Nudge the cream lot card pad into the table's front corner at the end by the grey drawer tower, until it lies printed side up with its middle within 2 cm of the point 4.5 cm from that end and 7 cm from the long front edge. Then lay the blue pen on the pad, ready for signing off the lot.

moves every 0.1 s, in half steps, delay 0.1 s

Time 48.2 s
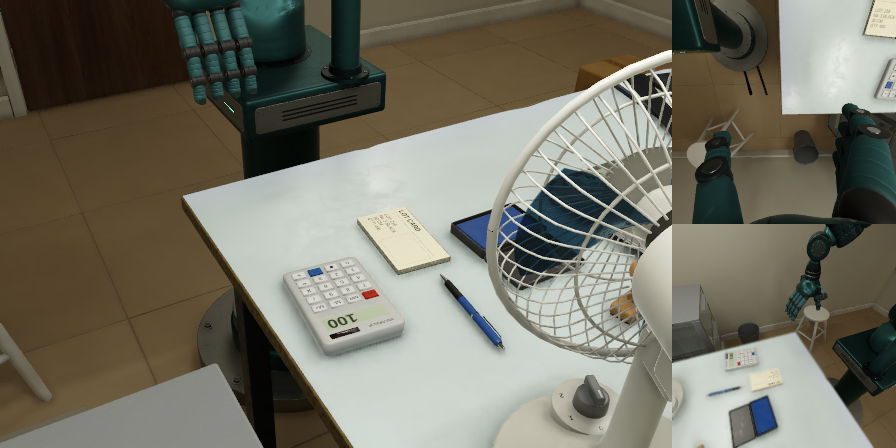C535 R454588469500600500548500413126t500424645i535574647m512574647r488574647l465574647

hold
R514504493
R535510483502502501500
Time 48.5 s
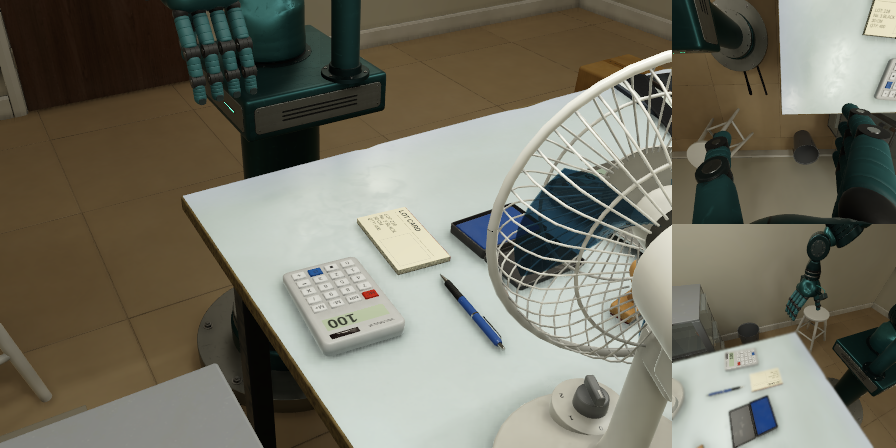C535 R455588469500600500548500413126t500424645i535574647m512574647r488574647l465574647

R565520466
R590526454504504502500
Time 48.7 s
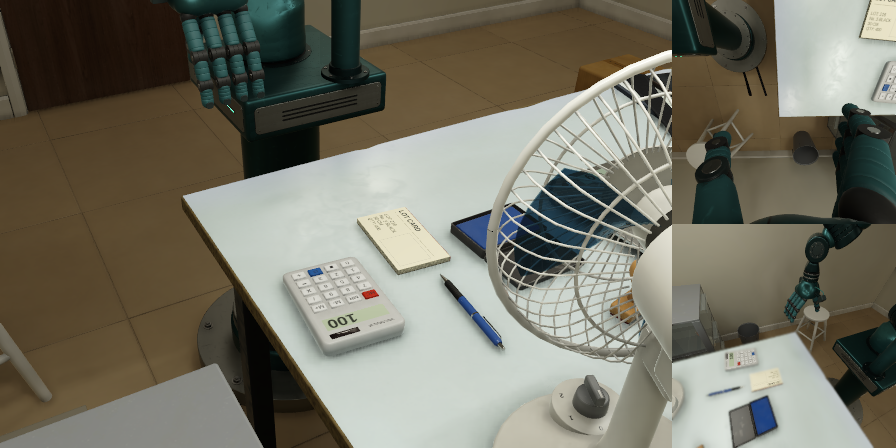C535 R460590467500600501548501412126t500424645i535574647m512574647r488574647l465574647

R604532448504504502500
R611534444504506502500
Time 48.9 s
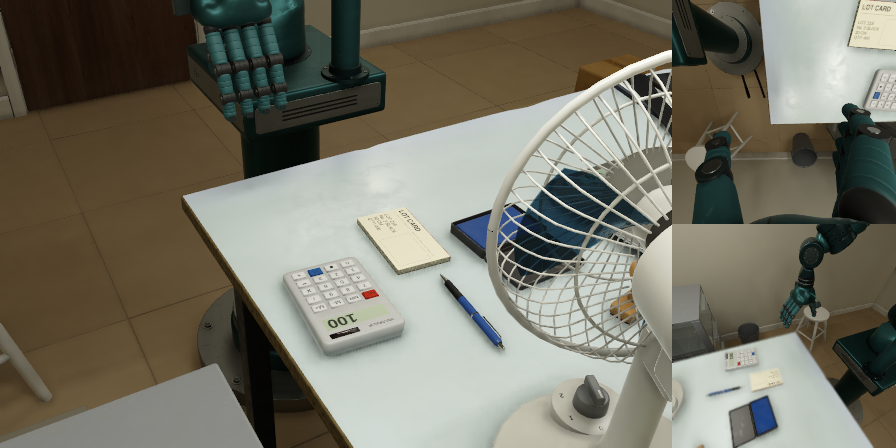C535 R470593462499600502547503412126t500424645i535574647m512574647r488574647l465574647

R611534444504506502500
R612532445504504502500
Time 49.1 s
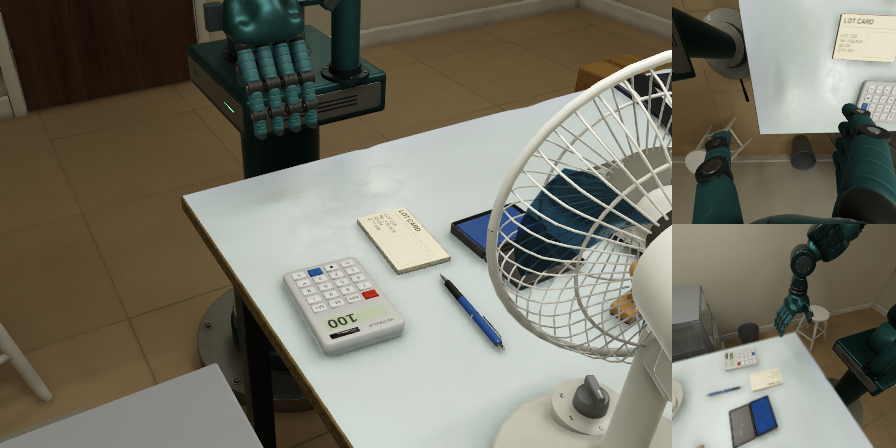C535 R480596457498600504545504411126t500424645i535574647m512574647r488574647l465574647

R610534446504504502500
R608538445504504502500
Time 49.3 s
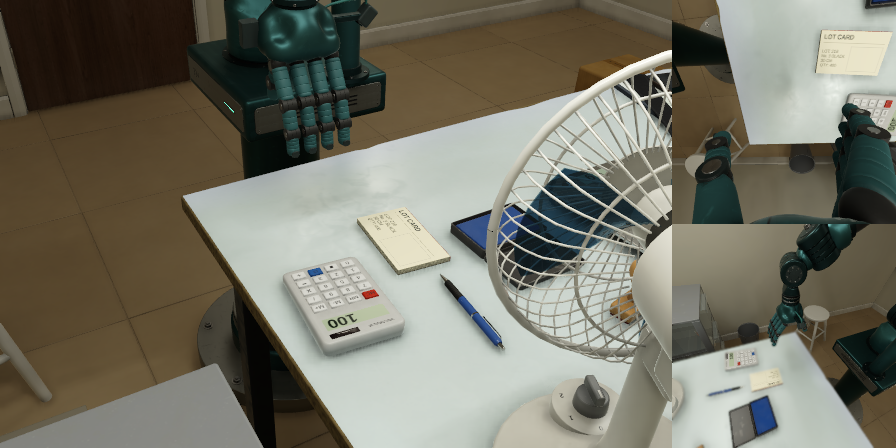C535 R490599452497600505544506410126t500424645i535574647m512574647r488574647l465574647

R605544446504506500500
R603552447503506499500
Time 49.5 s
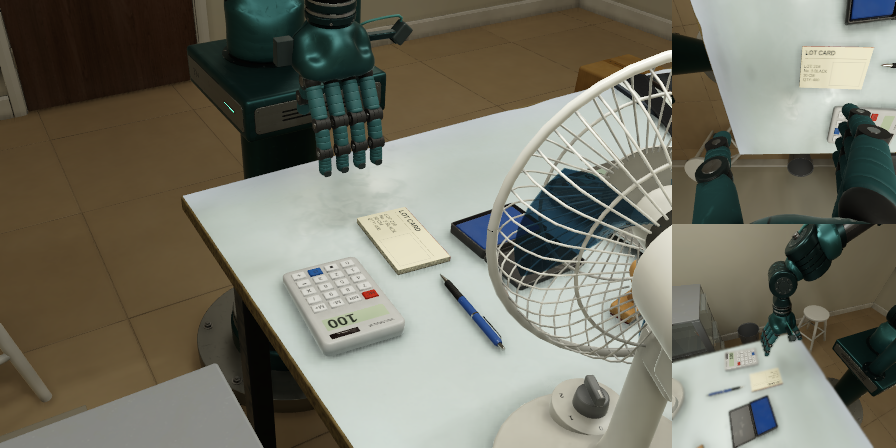C535 R500603446496600507542508410126t500424645i535574647m512574647r488574647l465574647

R596566452502504501500
R588580455502504501500
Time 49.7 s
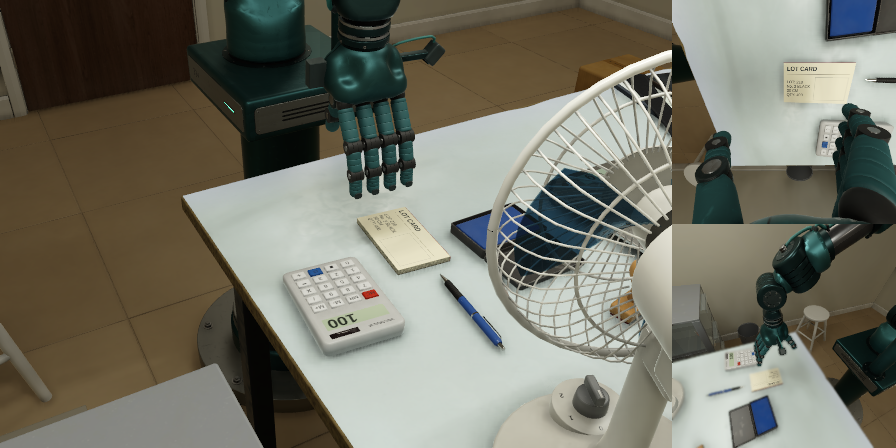C535 R510608442496600508540509409126t500424645i535574647m512574647r488574647l465574647

R569582466
R547576476
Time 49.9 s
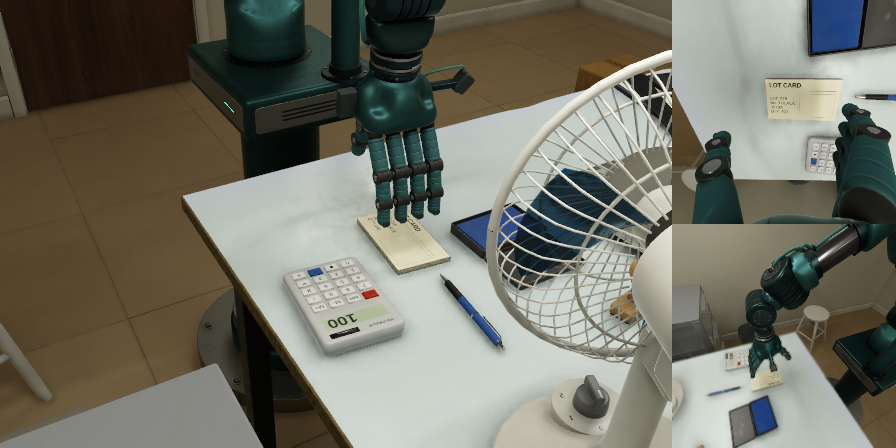C535 R517616438496599509539510409126t500424645i535574647m512574647r488574647l465574647

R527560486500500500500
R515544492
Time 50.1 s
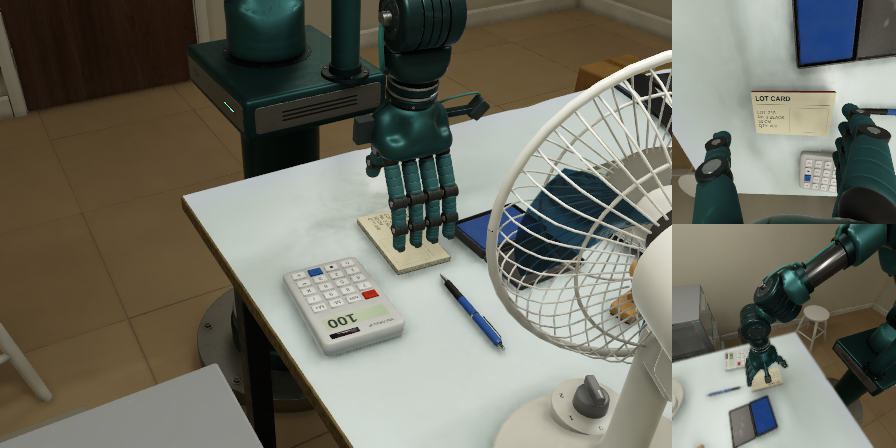C535 R520623436496599509539510409126t500424645i535574647m512574647r488574647l465574647

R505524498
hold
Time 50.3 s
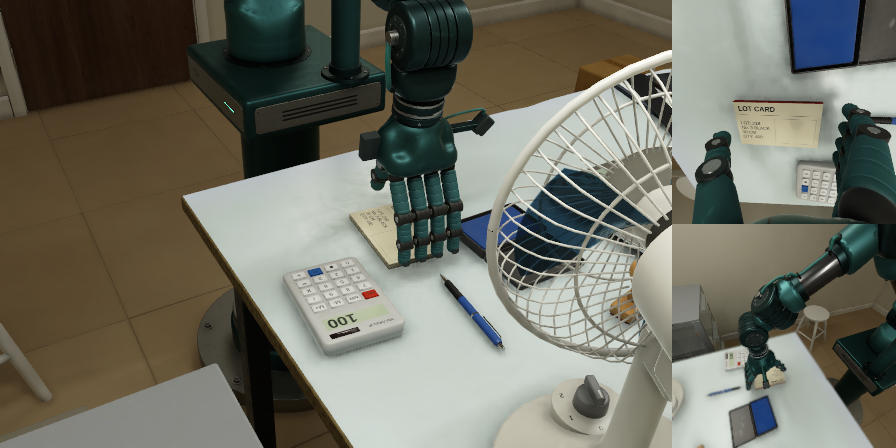C535 R521625436496599509539510409126t500424645i535574647m512574647r488574647l465574647

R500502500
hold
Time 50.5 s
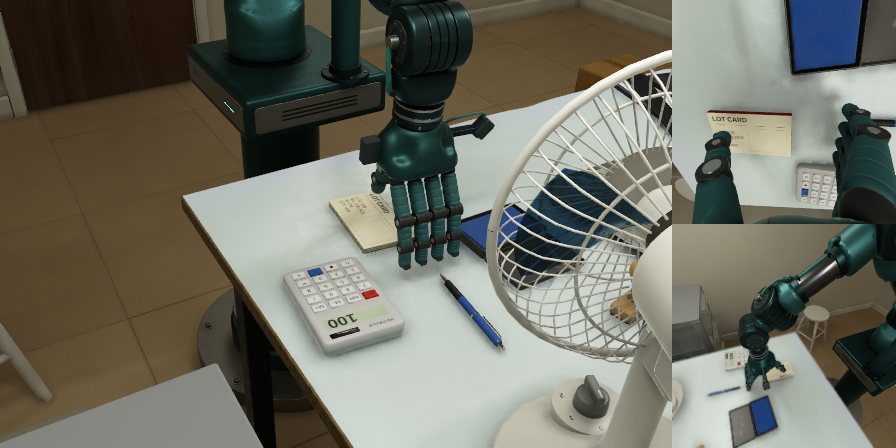C535 R521626436496599509539510409126t500424645i535574647m512574647r488574647l465574647

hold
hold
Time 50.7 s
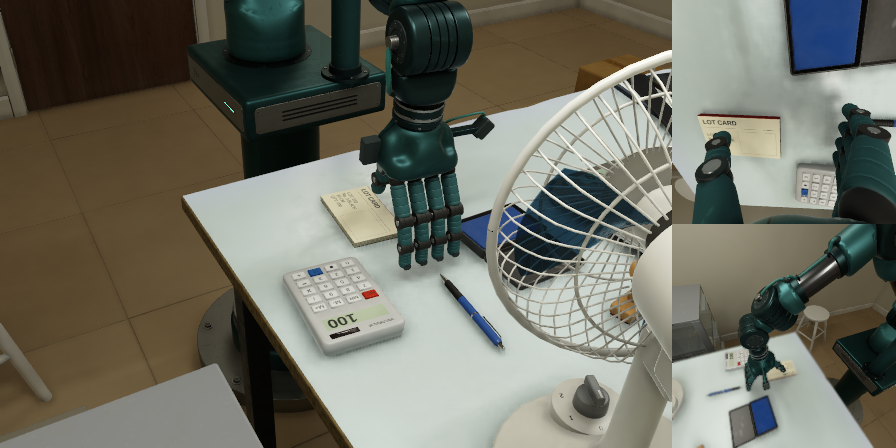C535 R521626436496599509539510409126t500424645i535574647m512574647r488574647l465574647

R496498503
R484496515
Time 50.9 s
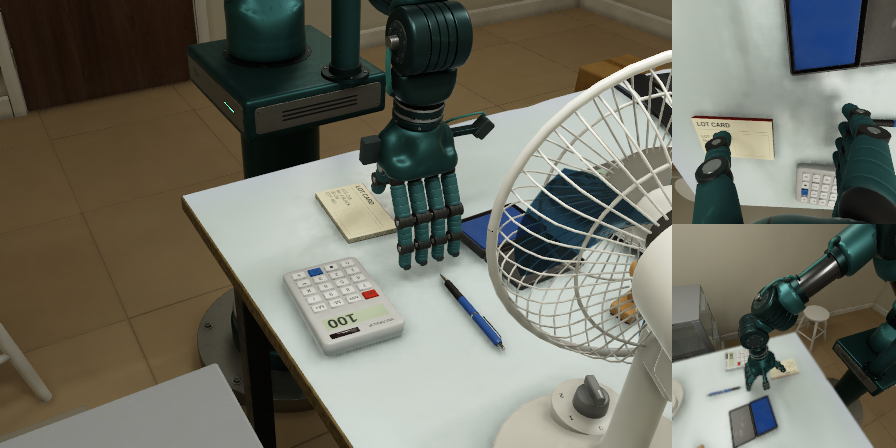C535 R521626436496599509539510409126t500424645i535574647m512574647r488574647l465574647

R470494530500502500500
R452494550
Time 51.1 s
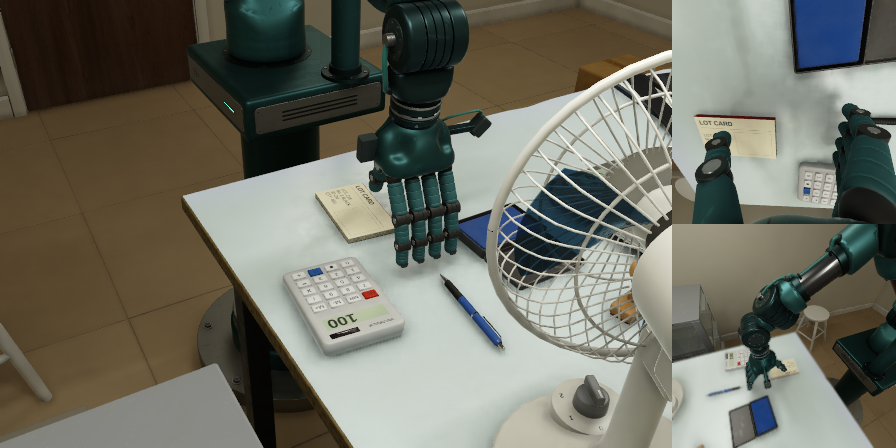C535 R518625439496600509539510408126t500424645i535574647m512574647r488574647l465574647

R442494561500502500500
R444496558
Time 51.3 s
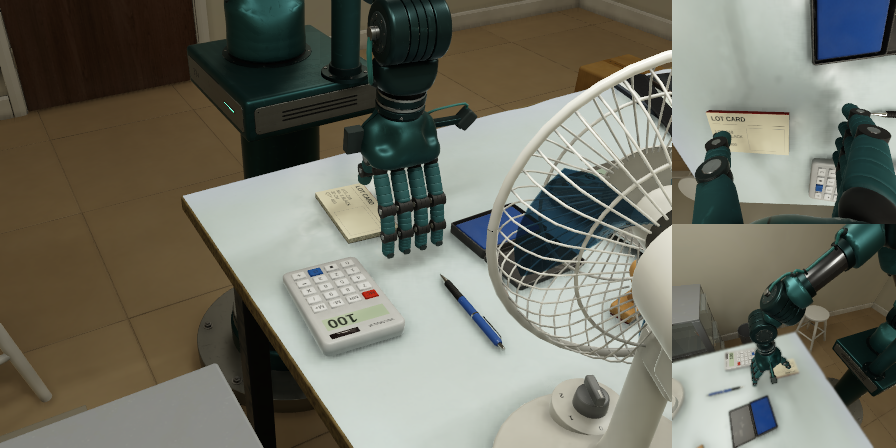C535 R513625444496600509538510408126t500424645i535574647m512574647r488574647l465574647

R456498546500502500500
R472502531
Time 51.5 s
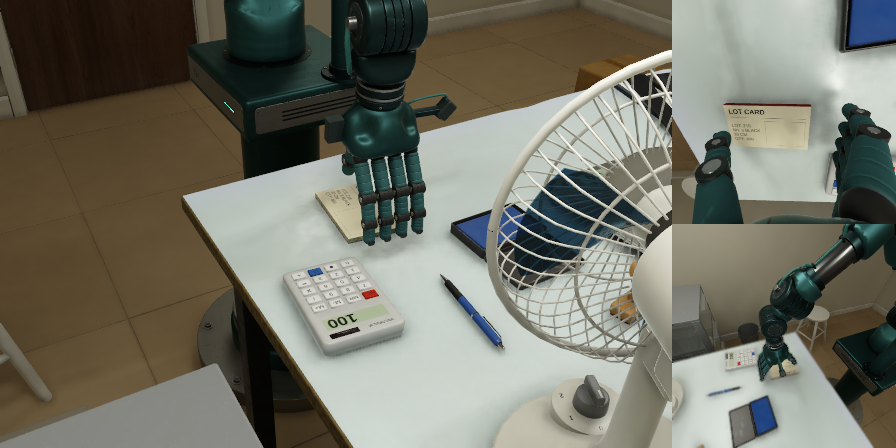C535 R508624449496600509538509408126t500424645i535574647m512574647r488574647l465574647

R482506520
hold
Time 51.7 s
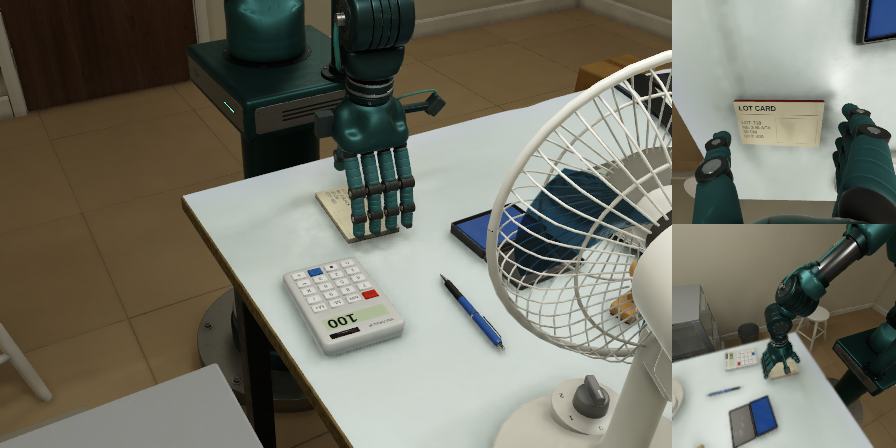C535 R507625451496600509538510408126t500424645i535574647m512574647r488574647l465574647

R496502503
hold
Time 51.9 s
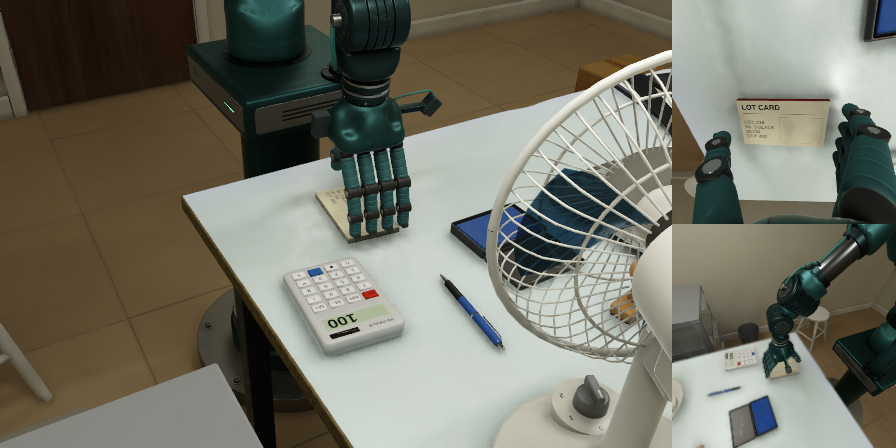C535 R506625451496600509538510408126t500424645i535574647m512574647r488574647l465574647

hold
R500502500
R498508499
R498512499
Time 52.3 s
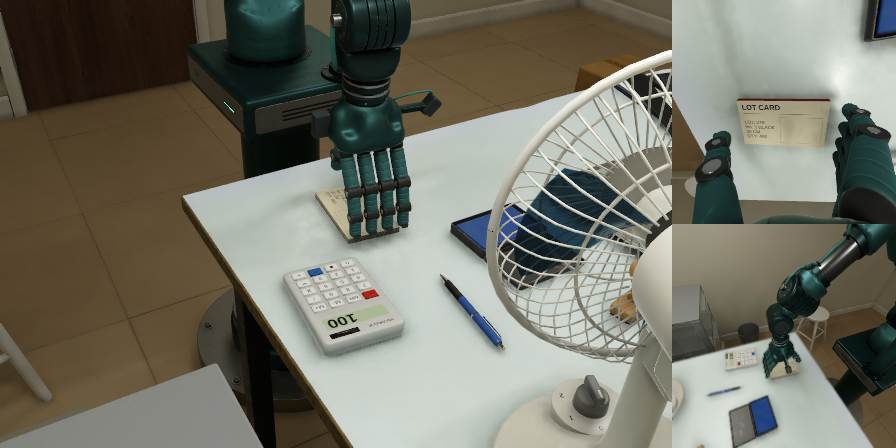C535 R506626451496600509538510408126t500424645i535574647m512574647r488574647l465574647

R498514499
R500512500
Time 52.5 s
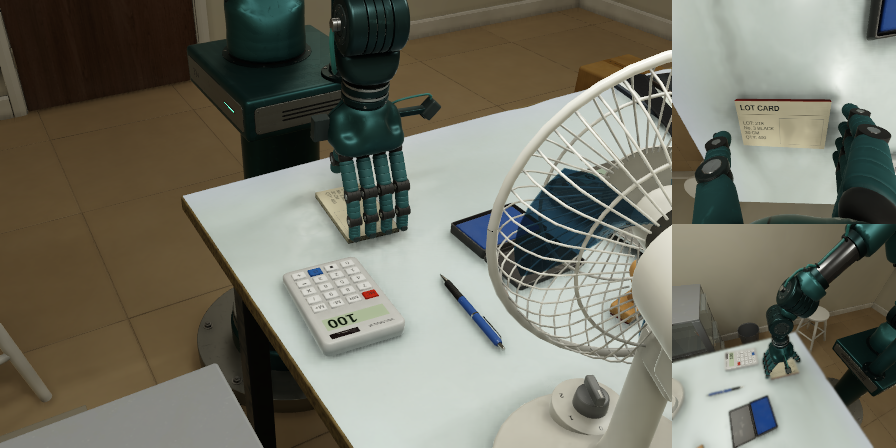C535 R506627451496600509538510408126t500424645i535574647m512574647r488574647l465574647

R500512500
R500512500
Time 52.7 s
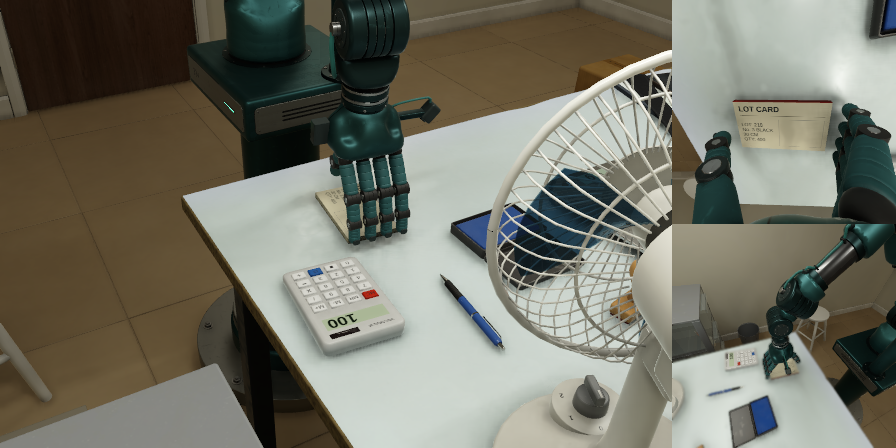C535 R506628451496600509538510408126t500424645i535574647m512574647r488574647l465574647

R500514500
R500514500
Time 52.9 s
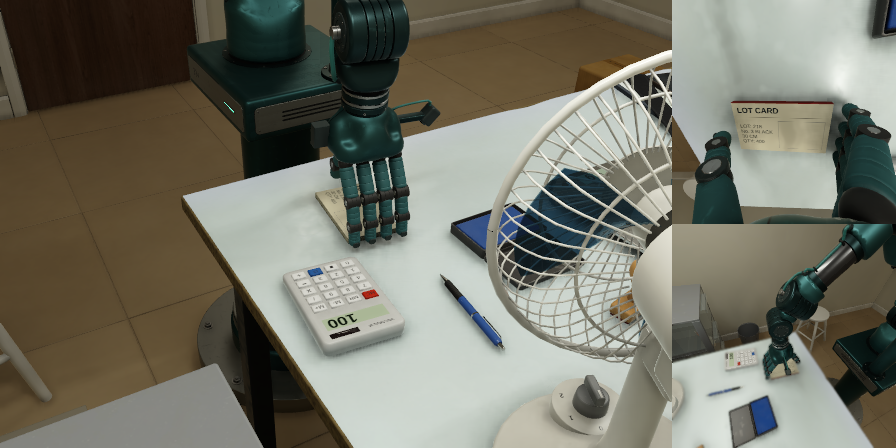C535 R506629451496600509538510408126t500424645i535574647m512574647r488574647l465574647

R500514500
R500512500
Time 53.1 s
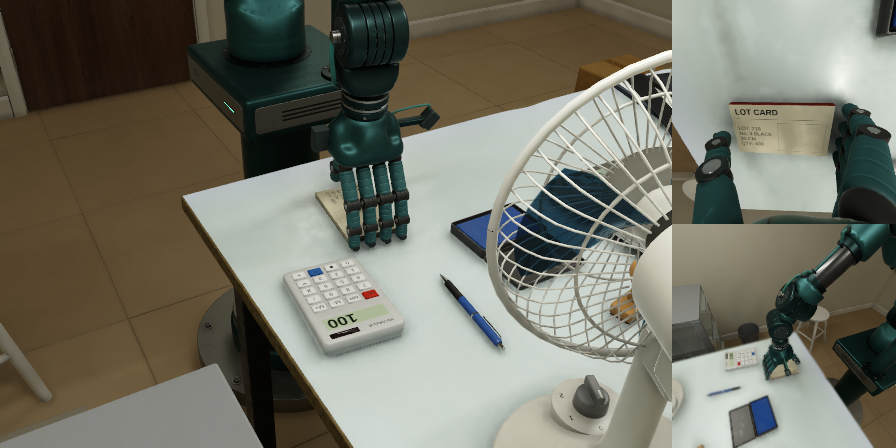C535 R506631451496600509538510408126t500424645i535574647m512574647r488574647l465574647

R500500500
hold
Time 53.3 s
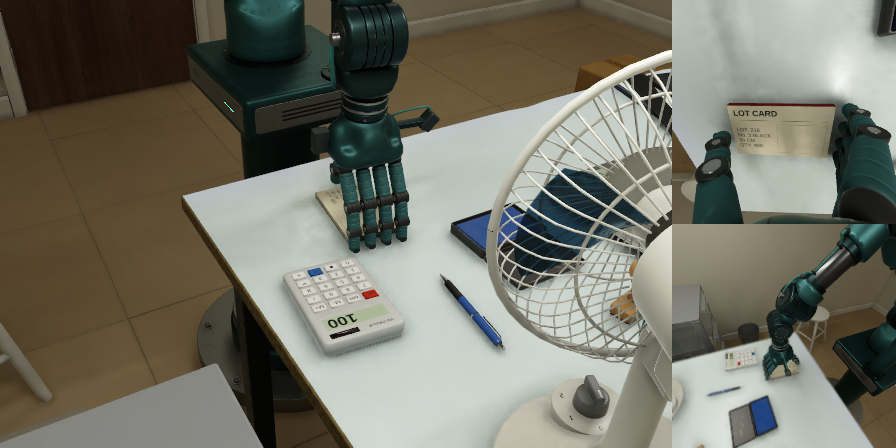C535 R506631451497600508538509408126t500424645i535574647m512574647r488574647l465574647

hold
hold
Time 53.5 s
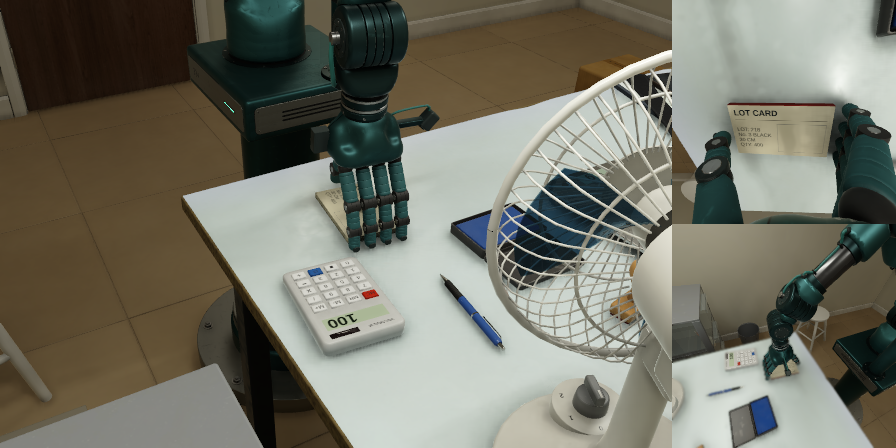C535 R506631451496600509538509408126t500424645i535574647m512574647r488574647l465574647

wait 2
R496498509
R491496520502498501500
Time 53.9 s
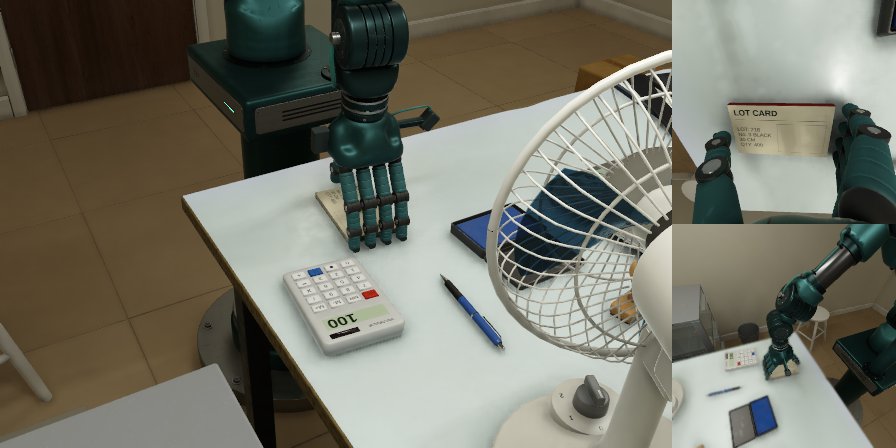C535 R506630451496600509538509408126t500424645i535574647m512574647r488574647l465574647

R481496535502494501500
R470498545502490501500
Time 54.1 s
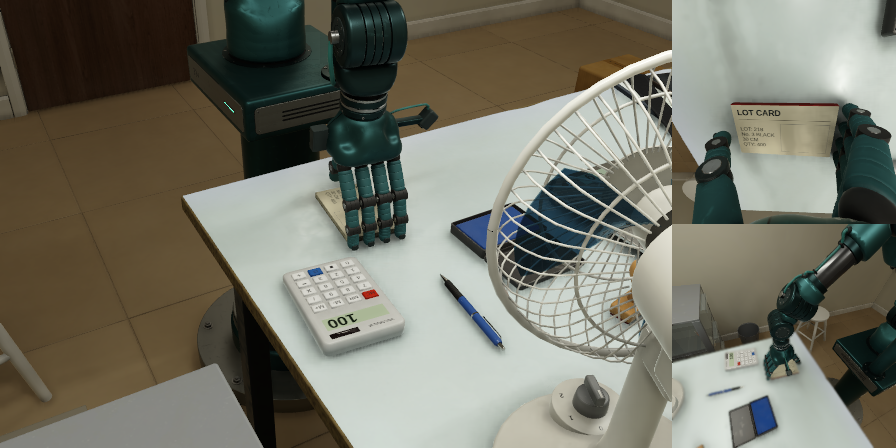C535 R505630453496599509538510408126t500424645i535574647m512574647r488574647l465574647

R455500558500484500500
R444500566500482500500
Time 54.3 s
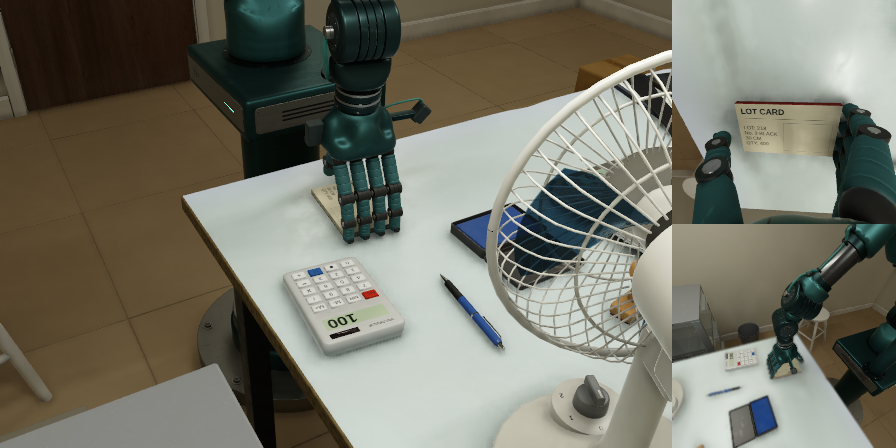C535 R502630458495599509541510410126t500424645i535574647m512574647r488574647l465574647

R443500564500486500500
R448500557
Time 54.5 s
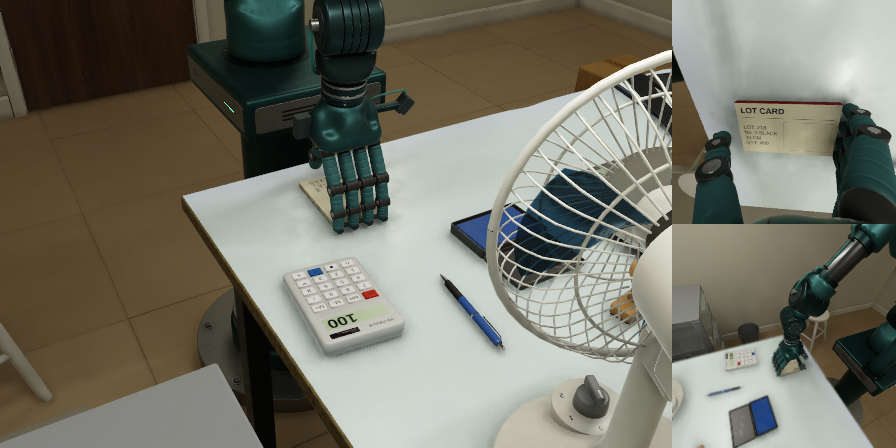C535 R496630464495600509547510412126t500424645i535574647m512574647r488574647l465574647

R462500542
R476498526502498501500
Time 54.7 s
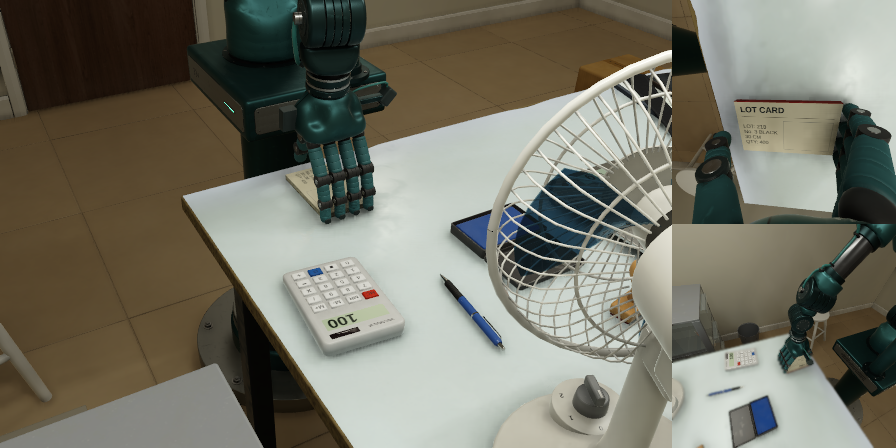C535 R492630469495600509548510413126t500424645i535574647m512574647r488574647l465574647

R496496503502484501500
R512494484500464500500
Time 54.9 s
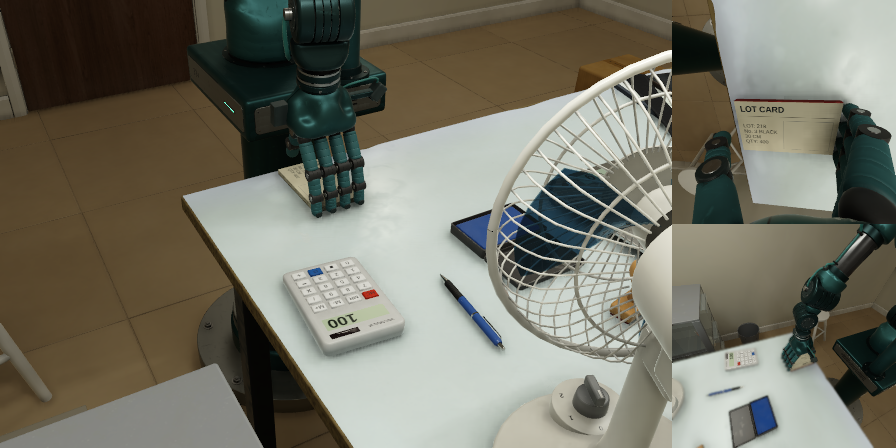C535 R490630472495599509549510414126t500424645i535574647m512574647r488574647l465574647

R525494479500436500500
R527494486500416500500
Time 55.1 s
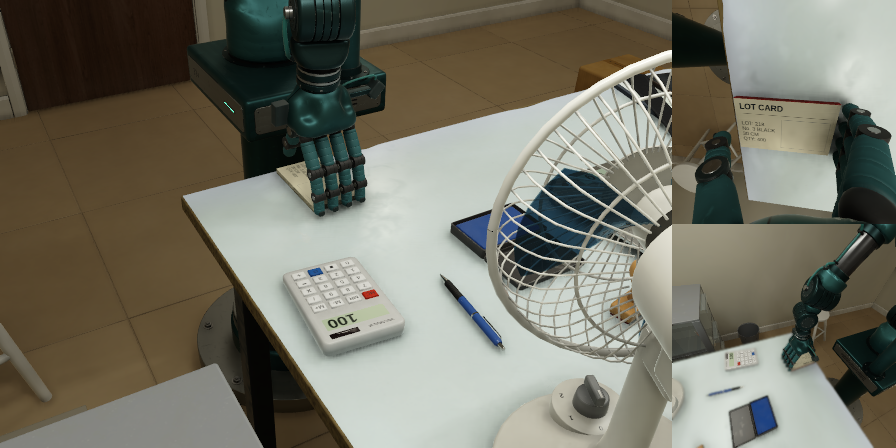C535 R491629470494599508561510421126t500424645i535574647m512574647r488574647l465574647

R521496503500398500500
R507498514500388500500
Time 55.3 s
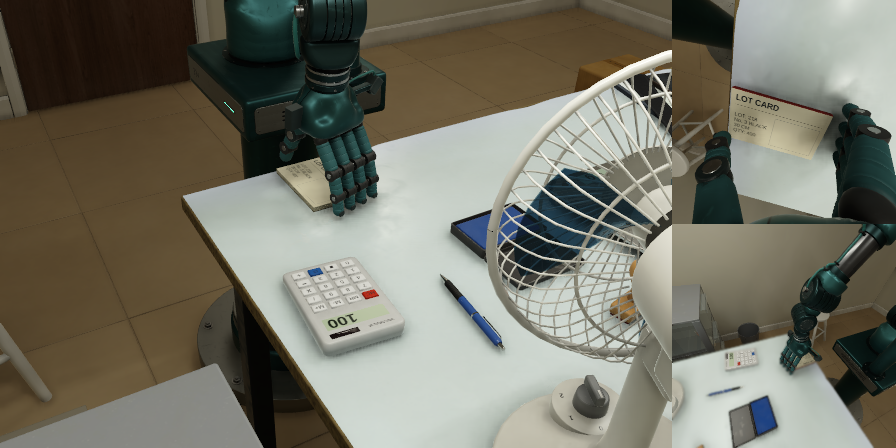C535 R494629469492599506581510442126t500424645i535574647m512574647r488574647l465574647

R490500517500382500500
R475502515499384502500
